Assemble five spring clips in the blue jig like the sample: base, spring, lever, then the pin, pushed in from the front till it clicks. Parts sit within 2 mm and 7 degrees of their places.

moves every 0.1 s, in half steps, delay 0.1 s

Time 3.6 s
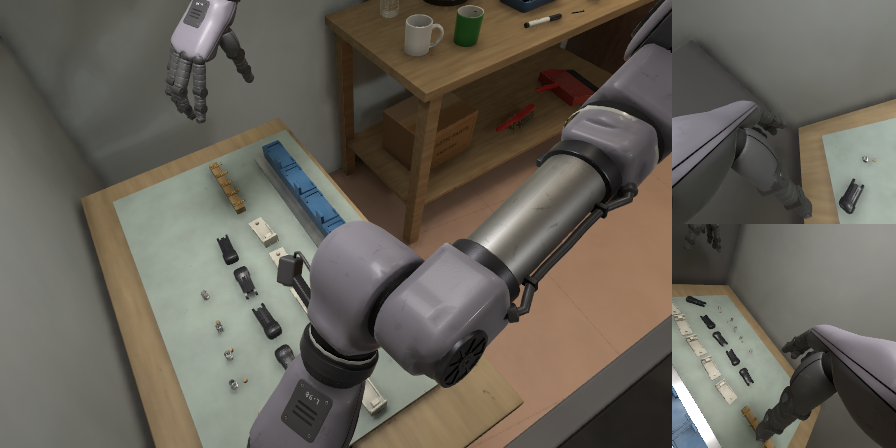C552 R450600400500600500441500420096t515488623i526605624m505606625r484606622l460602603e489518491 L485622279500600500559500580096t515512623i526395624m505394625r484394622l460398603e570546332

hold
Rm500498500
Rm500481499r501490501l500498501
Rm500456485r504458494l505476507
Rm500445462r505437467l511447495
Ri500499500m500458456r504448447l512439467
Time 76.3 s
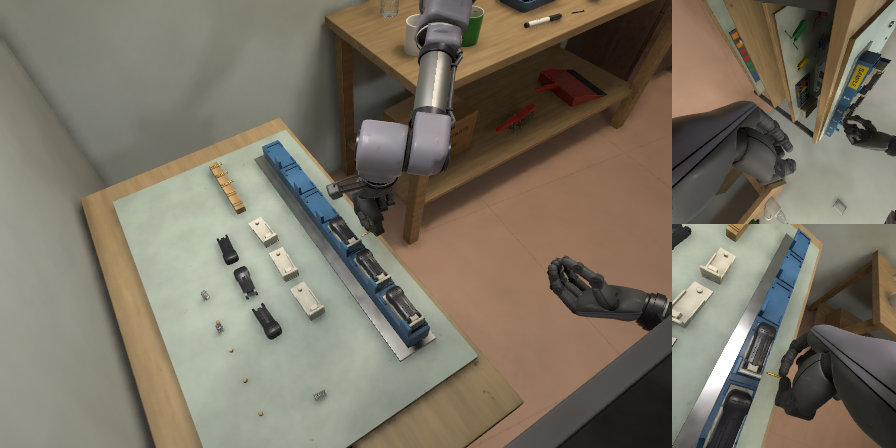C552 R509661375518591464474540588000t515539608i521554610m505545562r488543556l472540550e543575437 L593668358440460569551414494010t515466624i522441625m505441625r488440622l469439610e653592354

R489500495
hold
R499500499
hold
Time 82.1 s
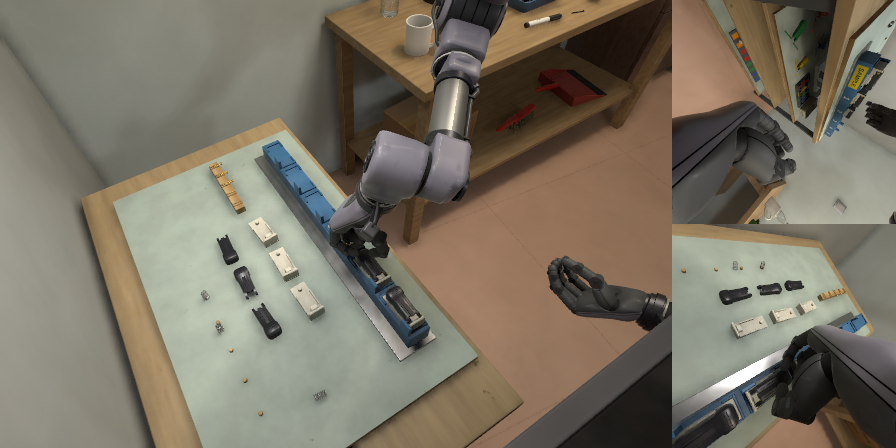C552 R505654357529595486415533541008t515530609i522562609m505544574r489540566l473538559e549583425 L593668358440460569551414494010t515466624i522441625m505441625r488440622l469439610e653592354

R488508461478424515500t500501500i500500501m500499500r500500501l500499500
R485508463475424512500i500502501m500500501r500500501l500500501
R485508461473424508500m500500501r500500501
R485506461473424505500
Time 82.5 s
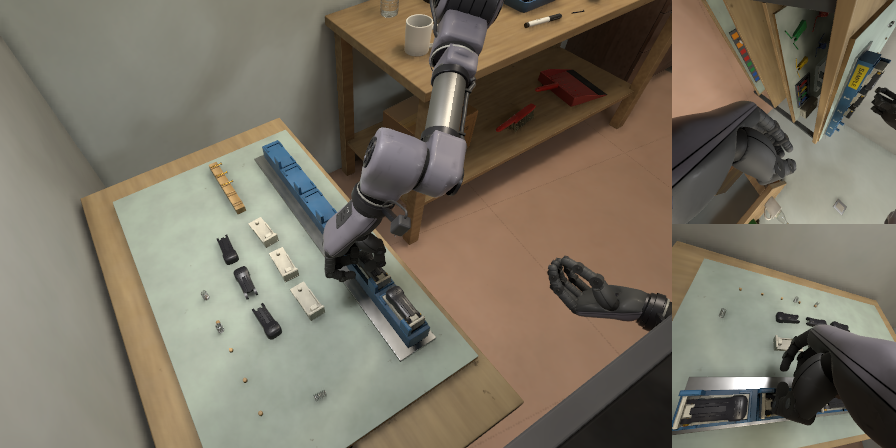C552 R503655349528595486405526485007t516531608i522562610m505543574r489540566l473537559e549581429 L593668358440460569551414494010t515466624i522441625m505441625r488440622l469439610e653592354

R484504462473424499500
R482502461474424495500
R480502461474426492500
R482500461477428489500
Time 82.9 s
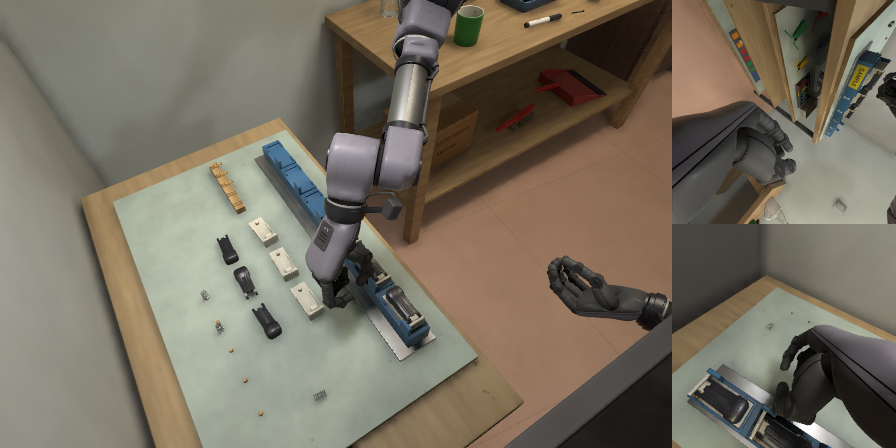C552 R500656339539591488434519428007t515531608i522562610m505544574r489540566l473538560e530575430 L593668358440460569551414494010t515466624i522441625m505441625r488440622l469439610e653592354

R481498462480430486500
R482496461481430485500
R482492458480430483500
R485490461483438483500
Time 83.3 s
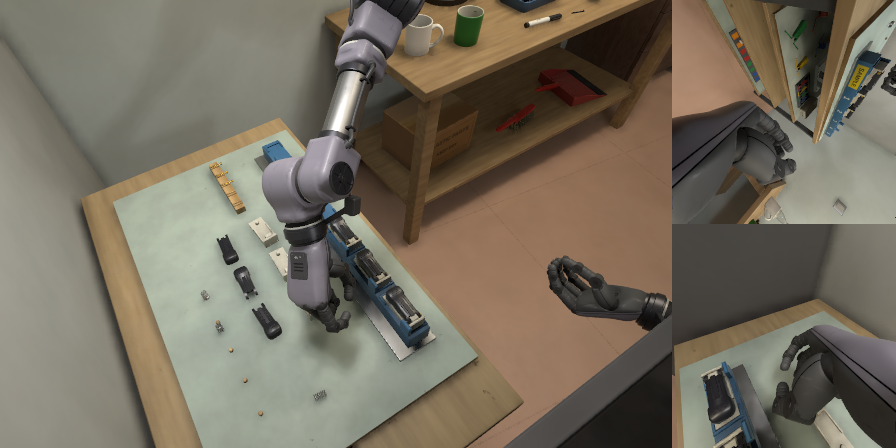C552 R497656333550586498474513404007t515531608i522562610m505544574r489540566l473538560e517573421 L593668358440460569551414494010t515466624i522441625m505441625r488440622l469439610e653592354

R490492470487454487500
R496496485491472492500
hold
hold
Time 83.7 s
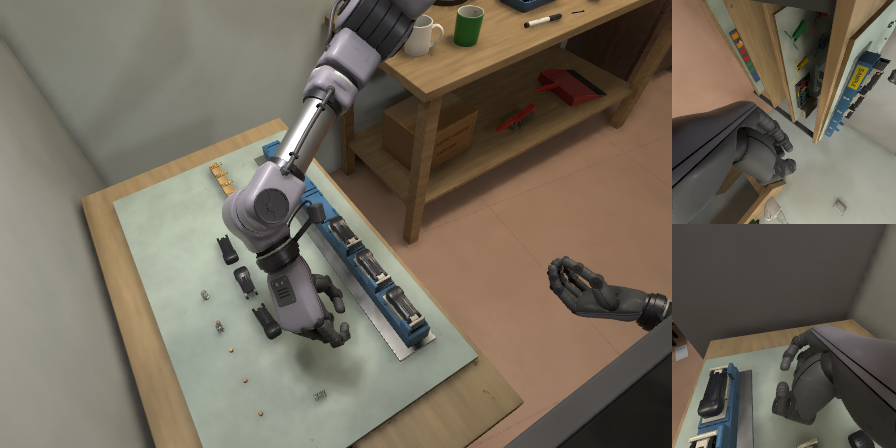C552 R496655328556582506503505400007t515531608i522562610m505544574r489540566l473538560e510575404 L593668358440460569551414494010t515466624i522441625m505441625r488440622l469439610e653592354

hold
B500499500
B502493508
B507482524
B512470542
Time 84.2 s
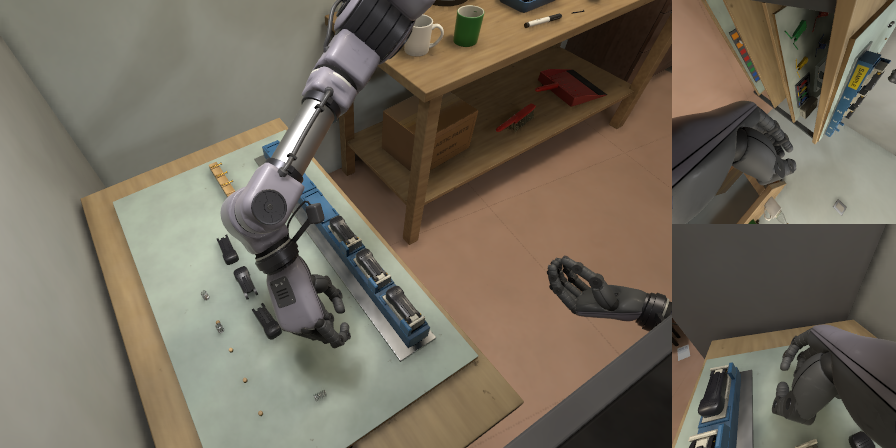C552 R496655327556582507504506400007t515531608i522562610m505544574r489540566l473538560e509575403 L593668358440460569551414494010t515466624i522441625m505441625r488440622l469439610e652592355

B515462552
B515462552
B512470540
B506485521
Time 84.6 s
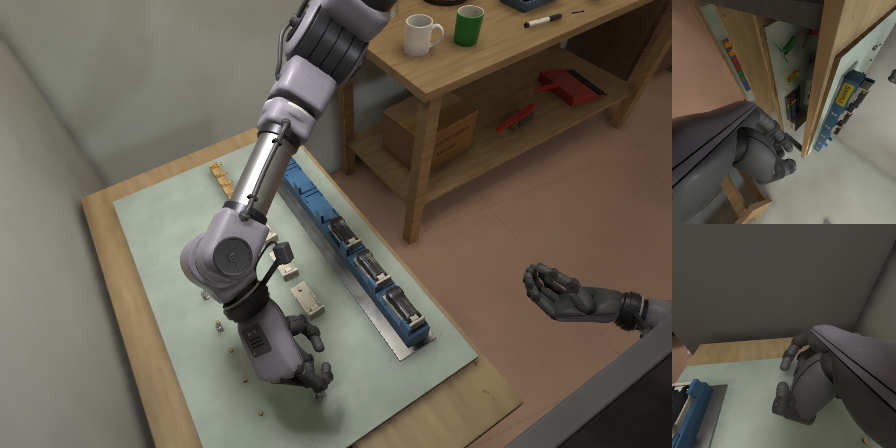C552 R487655310555582515517506402007t515531608i522562610m505544574r489540566l473538560e491575388 L579668354431460560551414501010t515466624i522441625m505441625r488440622l469439610e639592359

hold
hold
hold
hold
